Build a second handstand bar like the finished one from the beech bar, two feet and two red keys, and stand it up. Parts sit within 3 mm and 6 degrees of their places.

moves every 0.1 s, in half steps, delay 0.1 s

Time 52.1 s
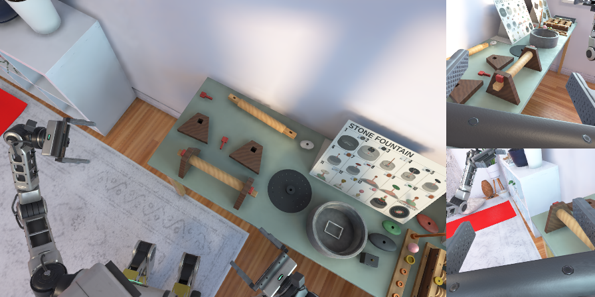C569 R520704257428507569569502572110e549771210 L401707333600507494493516401110e336755287

hold
R500496500 L500496500
R500486500e500486500 L500486500e500486500
R500474500e499474501 L500474500e500472500
R500462500e500464500 L500462500e500462500
R500454500e504454498 L500454500e500456503
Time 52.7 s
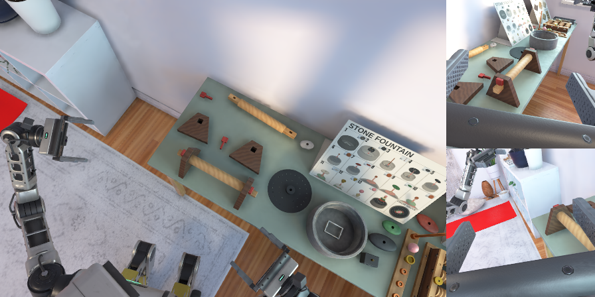C569 R520698257428507569569502572110e549765210 L401701333600507494493516401110e337749288

R500450500e507450498 L500450500e502454504
R500458500e503458500 L500458500e501460501
R500464500e500464500 L500464500e500464500
R500466500e497466500 L500466500e499466499
R500462500e497462500 L500464500e499462499
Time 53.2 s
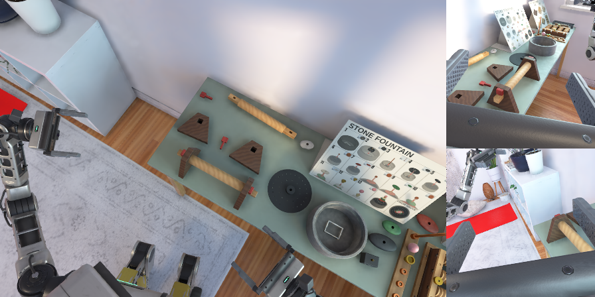C569 R520686257428507569569503572110e550753210 L401689333600507494493516401110e337738288

R500458500e500458500 L500458500e500458500
R500458500e500458500 L500458500e500458500
R500458500e500458500 L500458500e500458500
R500460500e500460500 L500458500e500458500
R500462500e500462500 L500460500e500462500
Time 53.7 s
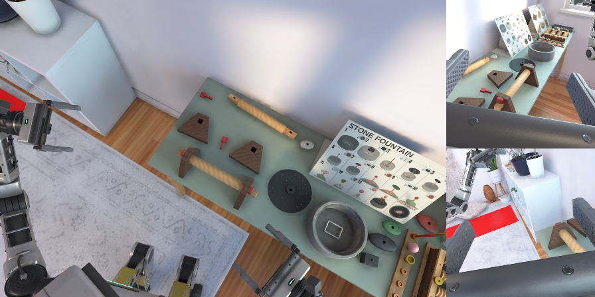C569 R520675257428507569569502572110e550742209 L401678333600507494493516401110e337726288

R500464500e500464500 L500464500e500464500
R500464500e499464501 L500466500e500464500
R500470500e494470500 L500472500e498468496
R500482500e492482500 L500482500e498478496
hold
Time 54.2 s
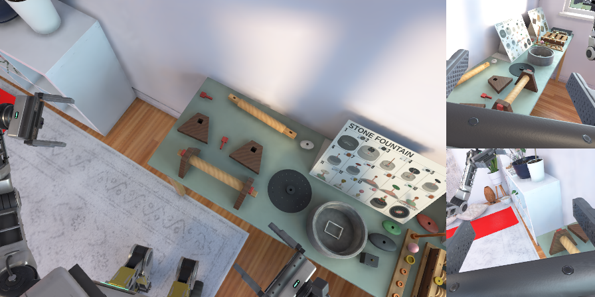C569 R520666257428507569569502572110e549733210 L401669333600507494493516401110e336717287

hold
hold
hold
hold
B503500501
B513500504
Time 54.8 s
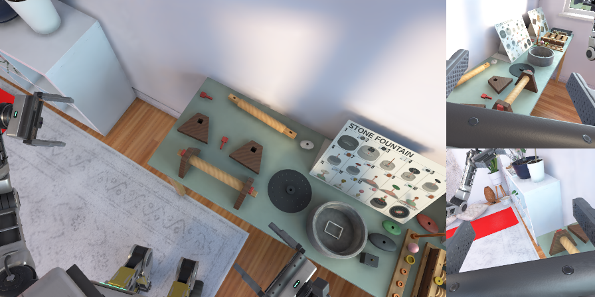C569 R520666257428507569569502572110e549733210 L401669333600507494493516401110e337717288

B528500508
B542500512
B550501515
B549501515
B541501512
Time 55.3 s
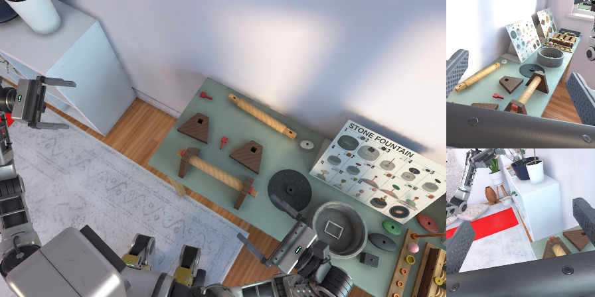C569 R523666281425507566566503575110e554733237 L400670352600507498497515401110e338717305

B527500508
B512500502
B510500492
B522500479
L503502506 B538499466
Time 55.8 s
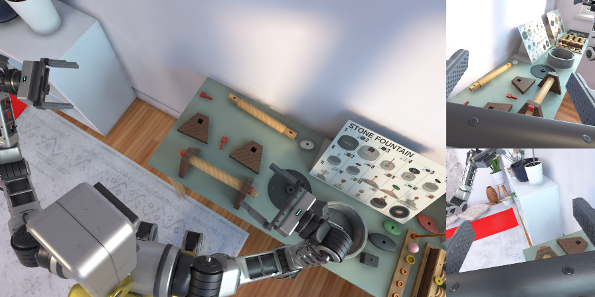C569 R524666292425507566566502575110e556733247 L402669363600507498497516401110e341717318

R504504507 B548498458
B550498456
L501498499 B545498461
B533499472
R499498499 B516500486
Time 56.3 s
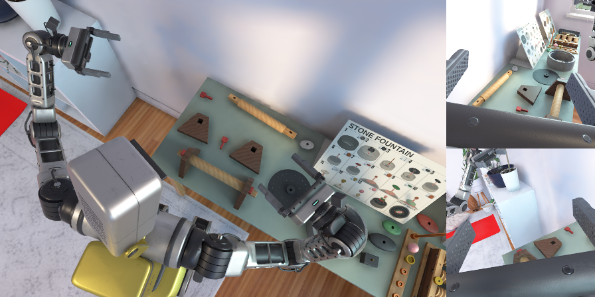C569 R539667303436507576576503564110e563733252 L429670392598507483482515403110e361717354

L494498495
R496498496
hold
hold
hold
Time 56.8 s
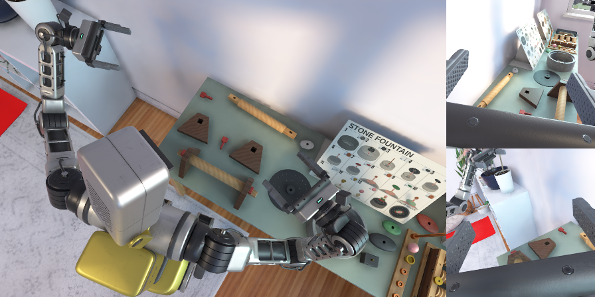C569 R540666303437507577577502563110e563733252 L431669393598507482481516403110e361717355

hold
R500512508497500497500 L508514500500500503500
R501530517494498495500 L517530499500502508500
R499552530491496489500 L530554501502502516500
R501572542490496485482 L544576500503504520477
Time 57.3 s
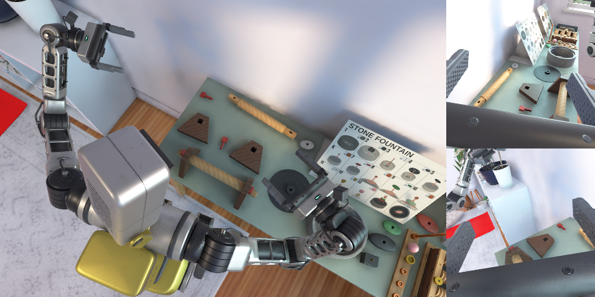C569 R540673307436513576576501564110e562735253 L435676393597514481479515403110e362719355

R502586551485494483500 L554594501505504524500
R500594555482494481471 L557602501505504527474
R500594555484494479500 L557604501504504528500
R502594554484494479482 L558604500505504530479
R503596555482494481500 L557604501505504530500
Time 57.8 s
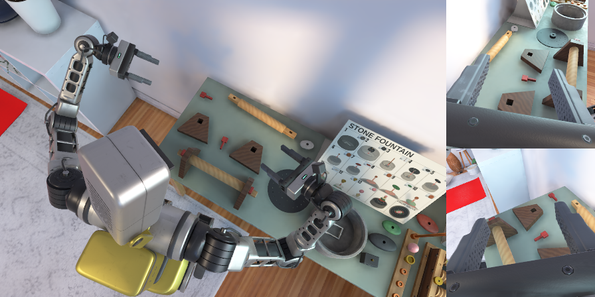C569 R540698322436536568572498569055e558741252 L450704393590538478472513405046e367723356

R502594554482494481482 L555604500504504528488
R503594552484494482500e495506511 L555604500504504528500
R504594554485492481497 L555602500506504528500
R503594555484492479500 L557602501506504528500
R504592554482494481500 L555602503504504528500
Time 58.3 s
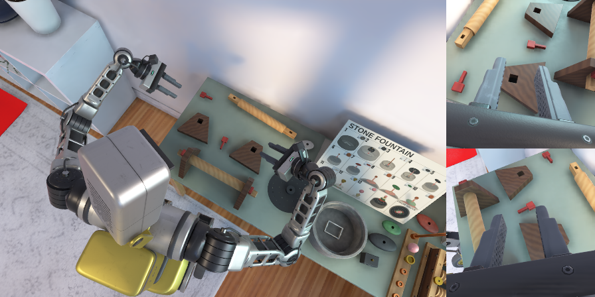C569 R541725337439557556566496575034e557742255 L466733393575562477464508407034e378726358

R504592554484494482500 L554602501504502528500
R504592554485492481500e494502541 L554602501506502528500
R504592554485492481500e491502547 L551602501505504527500
R503590555484492482500e492500550 L548598501504504525500
R504590554484492482500e489500553 L538586500505502521500
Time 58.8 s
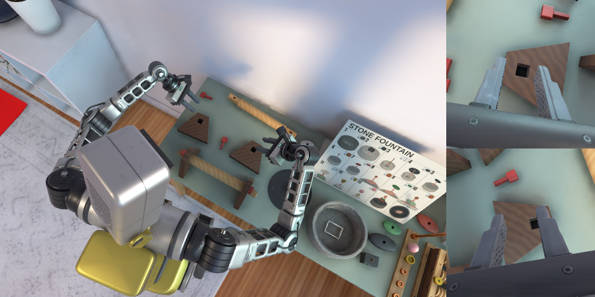C569 R541751352447575540558498581034e555742267 L481762394555580476459501409034e396728360

R506588549484494482500e486500553 L525572499503500514500
R504582539488496486500 L513550501502500507500
R502572530493496490500 L504530501
R501550517497498494500 L500512500
R502528507
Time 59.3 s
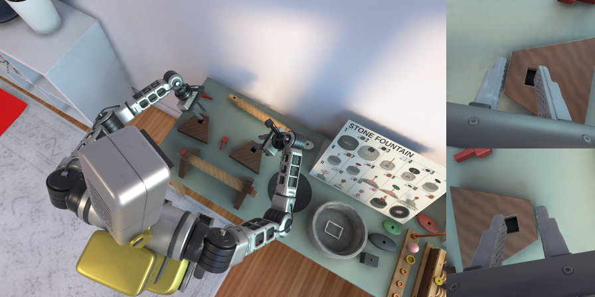C569 R542772361454584529554500584034e552742277 L484774394550584477459500409034e403729359

R501514501
L500500500
hold
hold
R500506500 L499506501
R499514499497500500500 L499514501
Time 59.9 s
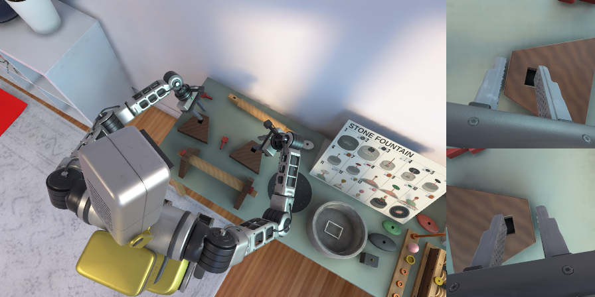C569 R542774362454584530554500584034e551743276 L484774394550584478459500409034e403730359

R499522499 L500524500
R500526500 L500528500
R500526500 L500524500
R500516500 L500516500
R500508500 L499508501
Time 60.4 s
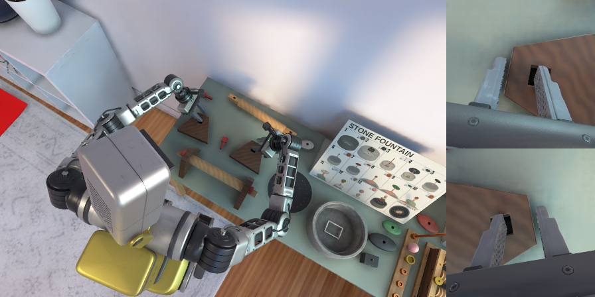C569 R542780362454584529554501584034e550744276 L484780394550584477459500409034e404731358

hold
L500500500
R500500500500502500466 L500500500500500500466
hold
hold
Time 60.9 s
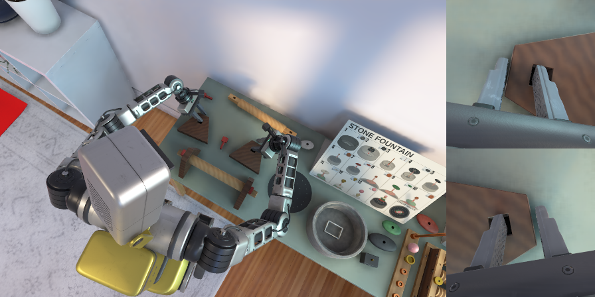C569 R542781361454584529555501584023e550744276 L484781394550584477459500409023e404731358

hold
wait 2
R501488499501500499500 L500490500501502499500
R501476501503498500500 L500478500
R503458506510498498500 L501458496505504491500
R506444508518496498500e505498491 L501446493511506486500
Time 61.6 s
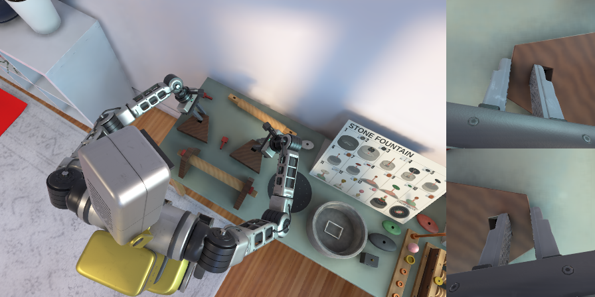C569 R543776362455583532554497584023e551743275 L484776394552583479457503410023e401731358

R512438511530494495500e504502481 L500444489516510477500
R516440515539494490500 L500446486522514468500e449524485
R520444516545494487500 L499452483529514464500
R523450516546494486500 L499456483531514464500
R526456513545496485500 L499460483533514465500
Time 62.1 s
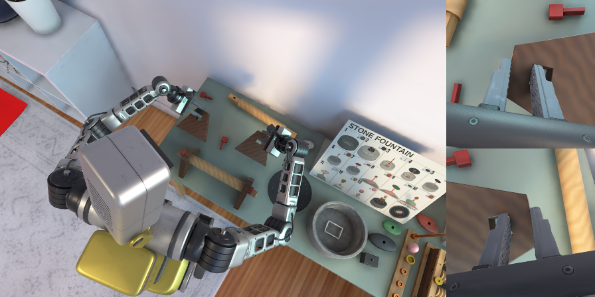C569 R547760366460570559547461579023e553745267 L484762390572569490453538420023e387737354

R527458509545496482500 L499462483534512466500
R528462505545498479500 L498466484534510466500
R531466502545500479500 L498470484536508468500
R532470498543502477500e476522464 L498474484537506469500
R534476493542502476500e471526467 L497476483540504469500
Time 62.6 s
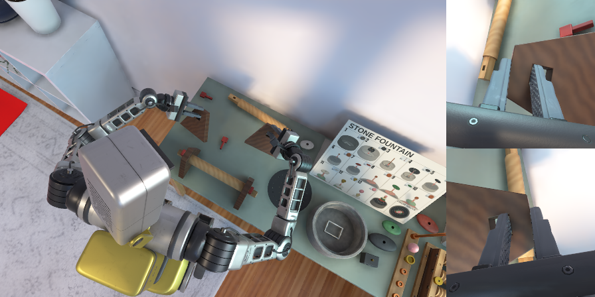C569 R556750367471546584534423554023e550749257 L484753386589544503465575445023e375743345

R535482489540504475500 L497480483542502470500
R536486485542506473500 L497484483542500473500
R538490478540508472500 L495488485542498473500
R539498473537512472500 L494492483542496473500
R536510473535512475500 L497500483539494476500
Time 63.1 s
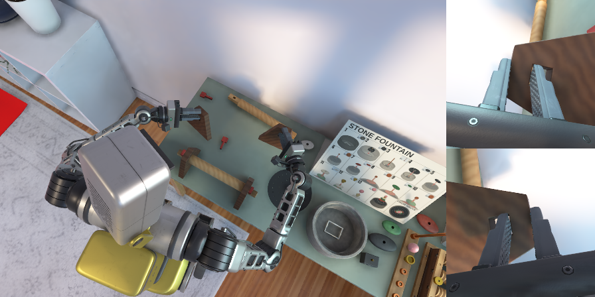C569 R566747362486516598513402518023e539756248 L483750381597515517488597481023e370751332

R533520474530510476500 L497508486535494481500
R523530481521508481500 L497522492524494487500
R512536487511506488500 L497530494515496492500
R504530493505504494500 L498528496
R499520499 L500518497
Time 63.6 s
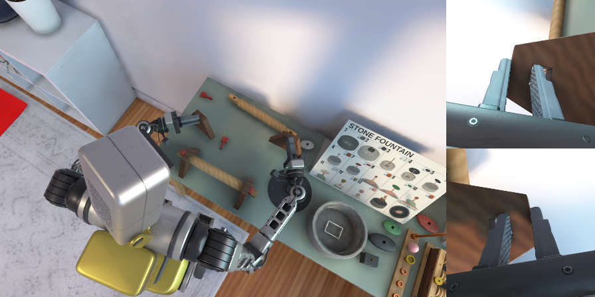C569 R572755358494500600499400500023e528762248 L482755379597500522500600500023e374760320

R499510501 L500510500
hold
L500500500501500499500
L500498500
hold
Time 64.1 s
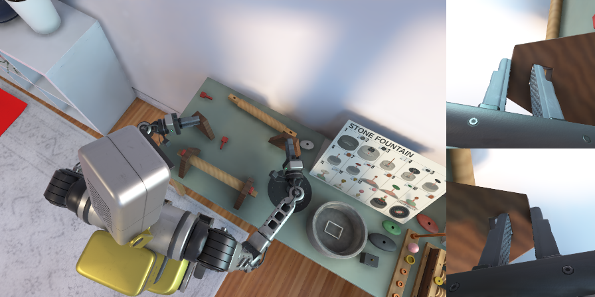C569 R571756358494500600499400500023e528762248 L482757379597500522500600501023e375760318

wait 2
R501500499 L500502500
R501504499 L500504500
R500508500501498501500 L499506499
R500510500 L499510499499500499500
R499512499 L500512500
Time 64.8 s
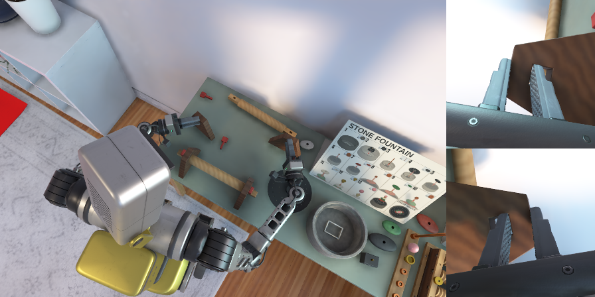C569 R572758358493500600500400500023e527763249 L482758379597500522500600501023e375761318

R499512499499500501500 L500510500
R499510499 L499506499
R500506500 L499504499
L500502500
R500500500500500500511 L500502500499500499511
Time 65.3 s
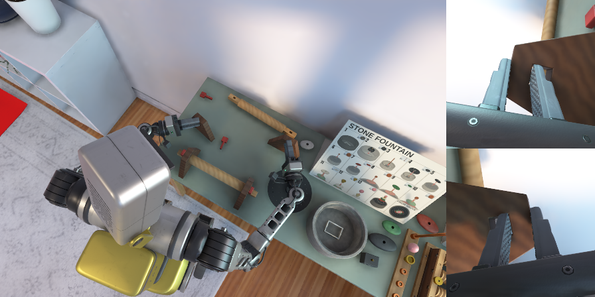C569 R571760358493500600501400500023e527763249 L482760379597500522500600500023e376762316

hold
hold
L500500500
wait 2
R497500494 L496500496
R494498489 L491500492
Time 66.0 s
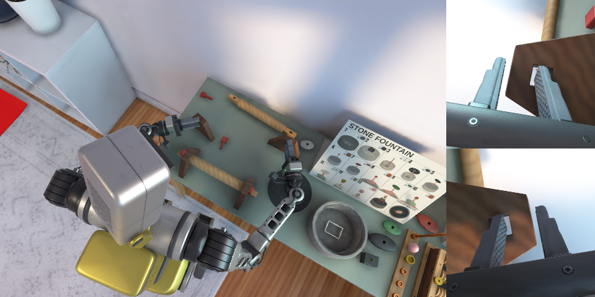C569 R571760357493500600500400500034e527763249 L482760379597499522501600499034e376762316

R488496481 L484500485497502503500
R484490476496500502500 L480498481496504504500
R480474478486500506500e511488456 L481496485489506509500
R480458486476502511503e540474452 L486492492479508516505
R479448502469502512500e559468470 L492490503474510519500
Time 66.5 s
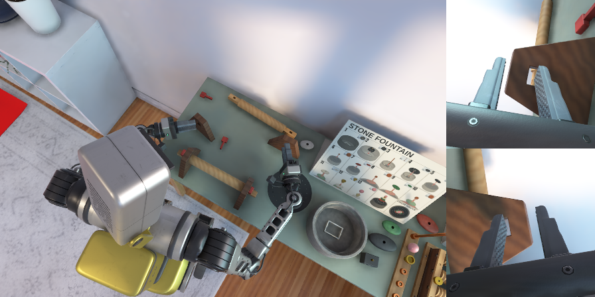C569 R567756352493508599504400508035e529760239 L477760375598506519495600493034e366756320

R479444516466502515500e555476508 L498490511471512522500
R482444527461506518505e556476542 L500488514468512525506
R480446539455508521500e569466570 L499488518464510529500
R480452550453512521504e571458597 L499488518463510534506
R481466559451514520500e560452617 L499486518464508535500
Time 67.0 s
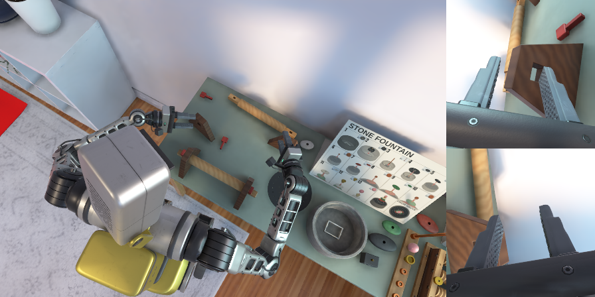C569 R561741359494543590520412543046e547751253 L476756378594533503470589465051e365743340

R479486563451516517500e541448626 L496486519464506535505
R477506569451516517500e517450628 L496486519464504538500
R477526571452518516500e495454625 L496484519466502539500
R477546571455518513500e479458612 L496482519467500541500
R476564566459518508500e467466596 L495482517470500541500
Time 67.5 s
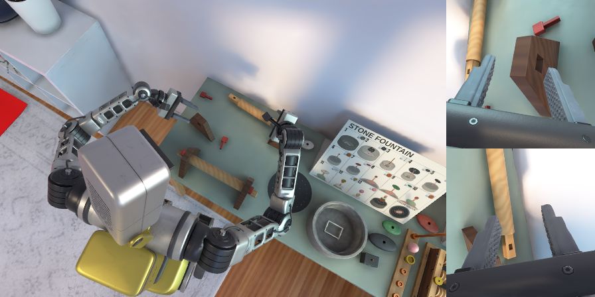C569 R556743378497579562541445572046e550738287 L475752384577562483441556442056e376731355

R479580557463516507500e461472579 L493484519472498542500
R483584547470512505500e461480562 L493484519473496543500
R488580536480510503500e469486545 L496484519476496543500
R492568526489506503500e481490526 L499492513481496537500
R495546517496502502500e495492511 L503504503487496529500
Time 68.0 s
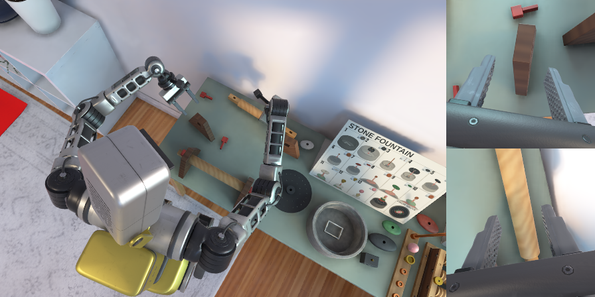C569 R551764391499593536553470579046e541732303 L474748389548580466429513430056e393717364

R498524511 L506514497491496519500
L508516494496498510500
L507514496
R499500499
L501502499
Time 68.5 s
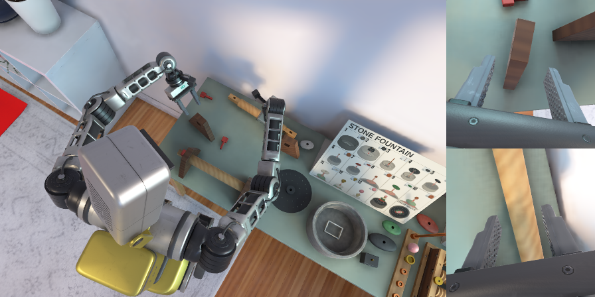C569 R551768393499593536554470579046e541731303 L475751388539584462430499428056e398716365

hold
hold
R499506501 L501506499
R500514503499500501500 L504512496
R499522507 L510522490
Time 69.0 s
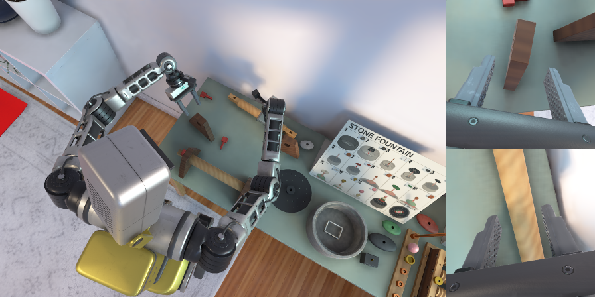C569 R551769393499593536554470579046e541732304 L476752388539584462430500428056e398717365

R499528510 L514530485
R499534513 L517532485
R500536514 L515532487
R500534514 L511526488
R499532513 L508518491
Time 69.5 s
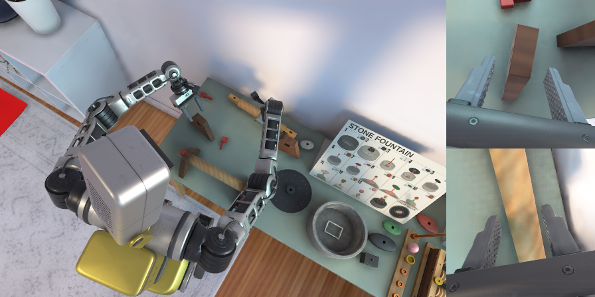C569 R551778396499594535554471579046e537731306 L479760384539584462430500429056e400721363

R499524510
R500516506 L501502499
R500508503 L500500500
hold
R500500500
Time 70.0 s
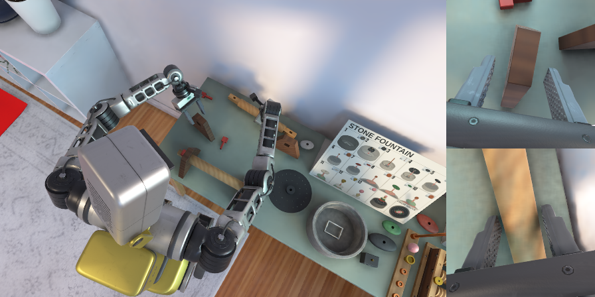C569 R550783398499594535554471579046e536730308 L480762383539584462430500428056e400722363

R500500500500502500460 L500500500500500500460
R501500499500502500460 L500500500500500500460
R500500500500500500463 L500500500500500500460
L500500500500500500477
hold
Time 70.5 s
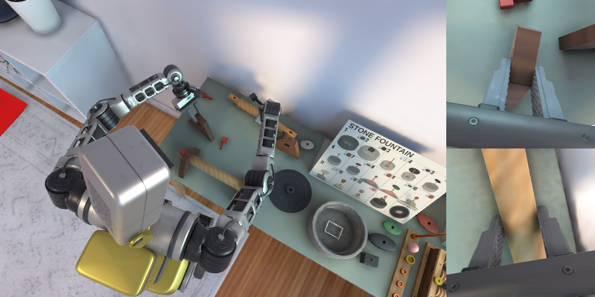C569 R551783398499594535554471579037e536730308 L480762383539584462430500428023e400722363

hold
L500490500500498500500
L500480500500496500500
L502470504501490501500
R500498500 L503466511502482504500
R500488500 L503472517503470508500
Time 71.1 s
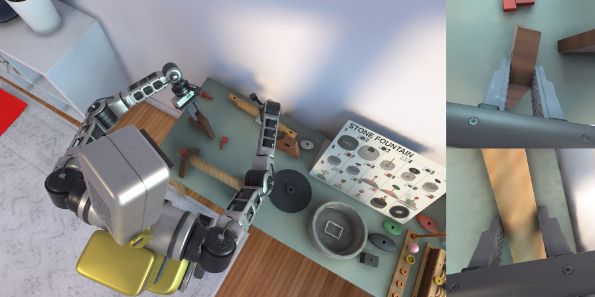C569 R551783398499594535554471579037e536730308 L481756384540585466436499423023e399719364

R501474499 L503482523503460511500
R505448494 L505488524503454511500
R511428486500502500500 L508492524505450510500
R516414477500504500500e525494485 L506492525506448508500
R517408470500506500500 L504492525504450507500
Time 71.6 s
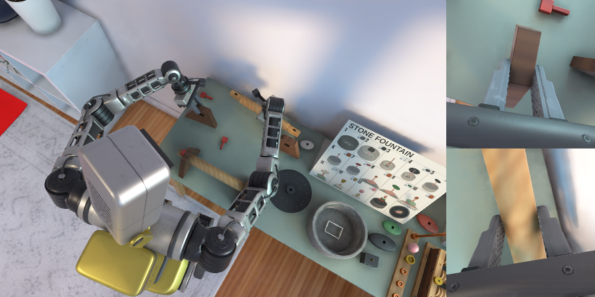C569 R553768395500594535555471578037e541729306 L482753391542590488476498403023e397717365

R515406464 L505492524504450504500
R507408460500504500500 L505492524504448501500
R487422458500504500500e529490478 L505492524503448500500e501504499
R462442456500504500500e532492472 L505492524504448498500
R437476459e523502472 L505492524506450497500
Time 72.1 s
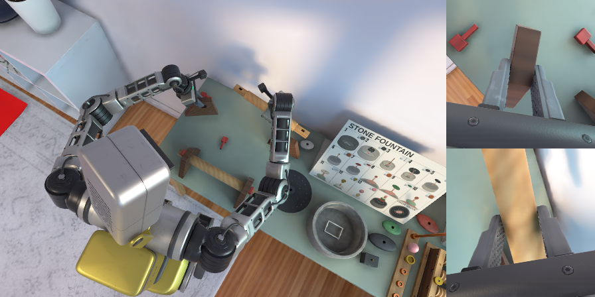C569 R551746384502593536559470575037e549726299 L484751398540591512525502403023e396717365

R420506466499502501500e504520479 L505490524505450494500
R416528473499502501500e499522483 L504490525504448490500
R419538481e495522487 L505492524505450489500
R440534488 L503490523507454487500
R460524493 L503490520505460489500
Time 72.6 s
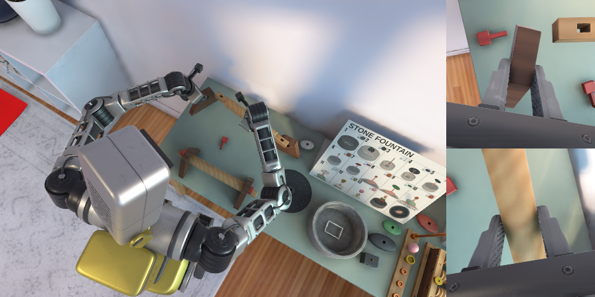C569 R531752377502594535560471575037e549732295 L485749405536586535567502426023e398718364

R481510496 L503492514504472490500
L503496508503482494500
R500498500500502500500 L500498503
hold
hold
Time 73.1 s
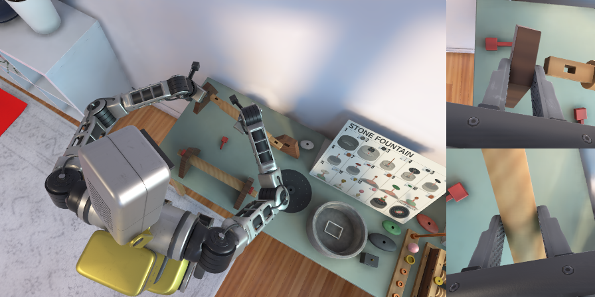C569 R528754377502594535560471574037e548733295 L485748407534584542578500437023e399719364

hold
L500498500
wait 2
L504500498
L506500497
L507498496
L508498494
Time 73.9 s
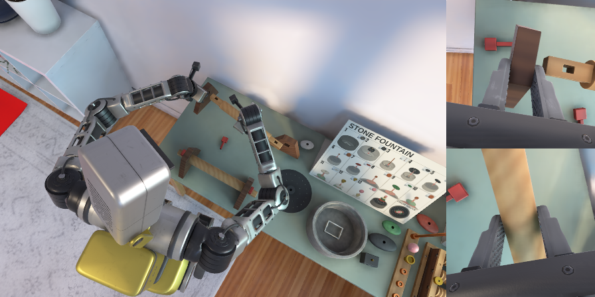C569 R528754377502594535560471574037e548733295 L486748407534584542578500437023e400718364

L510498493
L508498491
L508498491
L507498493
L508498494
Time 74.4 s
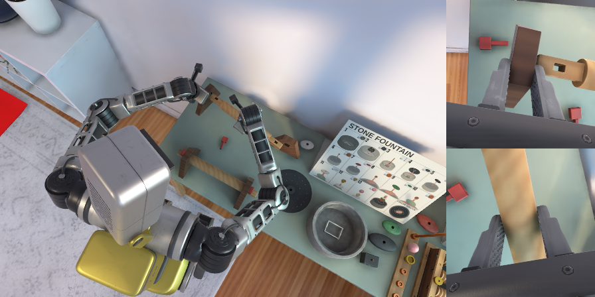C569 R528754377502594535560471574037e548733295 L489748405534584542577500437023e402719364

L508498494
L508500491
R499498501 L508500491
R494498503 L508498491
R492498506 L508498494
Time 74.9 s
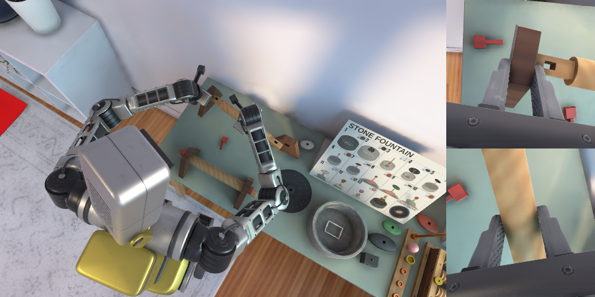C569 R528754377502594535560471574037e548732296 L491748403534584542577500437023e404719364

R490498507 L508498494
R492498506 L507500493
R492498506 L507498493
R492498506 L508498491
R492498506 L510498493
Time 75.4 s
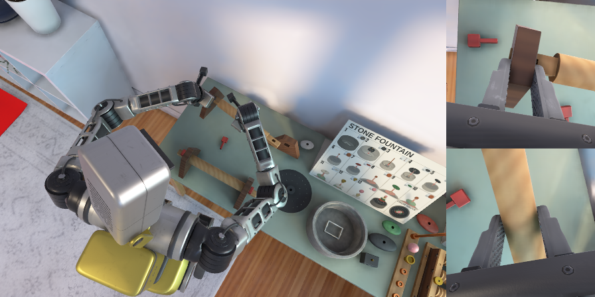C569 R526754379502594535560471574037e546732298 L493748401534584542577500437023e406719364

R492498506 L508498494
R492498506 L507498493
R490498507 L507500493
R490498507 L507500493
R495498506 L505498494
